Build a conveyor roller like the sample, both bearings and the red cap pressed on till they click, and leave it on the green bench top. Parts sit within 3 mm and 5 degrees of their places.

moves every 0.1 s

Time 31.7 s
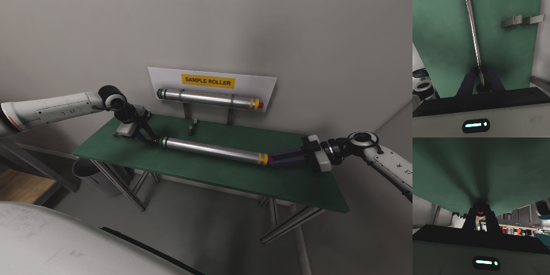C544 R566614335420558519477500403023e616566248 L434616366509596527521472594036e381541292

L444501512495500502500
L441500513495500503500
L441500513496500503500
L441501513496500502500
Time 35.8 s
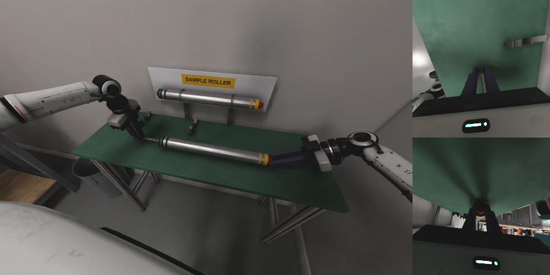C544 R566614335420558519477500403023e616566248 L426614368502599514522486596021e384541295

L529502493
L521502495
L515503496
L510503497
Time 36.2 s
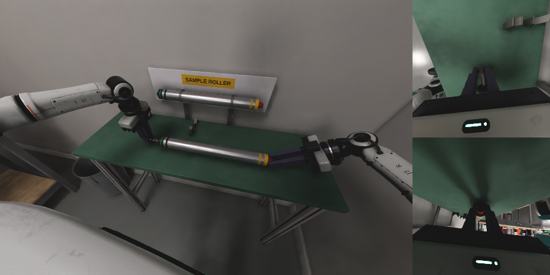C544 R566615335420558519477500403023e616566248 L435614365502599514523486596021e387541299

L506503499
hold
hold
hold
L502504500
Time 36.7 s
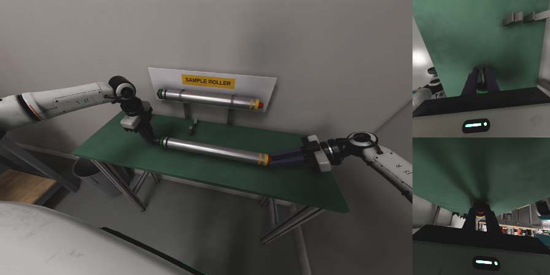C544 R566615335420558519477500403023e616566248 L438614365502599514523486596021e387541299

L504503499
L508503498
L511502497
L513501497
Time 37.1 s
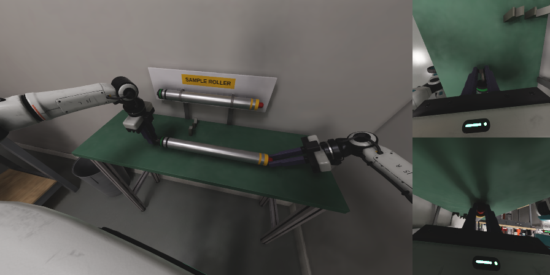C544 R566615335420558519477500403023e616566248 L441615364503599514522486597022e388541300

L512500497
R499500500 L510499498
R498500501 L510499498
R495500501 L510498498
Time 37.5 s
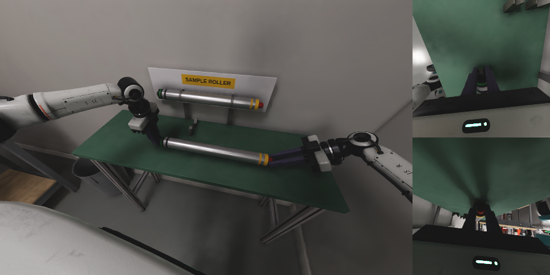C544 R566615335420558519477500403023e616566248 L445615363503599514522486597021e390541302

R492500501 L508498498
R491498501 L508498499
R492498502 L506498499
hold
